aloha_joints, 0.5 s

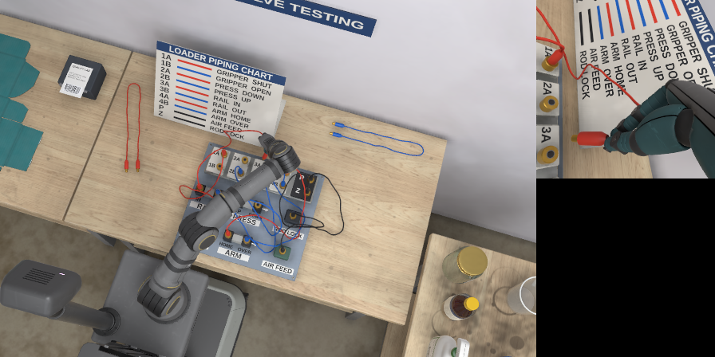R joints 18 42 -21 51 50 80 -87, 580 -170 160, 7 -7 -100, 68 73 0, 0, tips 15 33 106, 15 46 106, 5 37 56. Torso joints 493. Base. Camera -35 -333 1957, 28 7 -96, 30 -95 2
[0.319, 0.730, -0.372, 0.889, 0.878, 1.395, -1.516, 0.00, 0.015, 0.033, 0.106, 0.015, 0.046, 0.106, 0.005, 0.037, 0.056, 0.493, 0.000, 0.000, 0.000]

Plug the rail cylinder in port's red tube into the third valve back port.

[0.281, 0.730, -0.406, 1.070, 0.935, 1.236, -1.663, 0.00, 0.013, 0.044, 0.103, 0.015, 0.036, 0.103, 0.005, 0.037, 0.056, 0.493, 0.000, 0.000, 0.000]
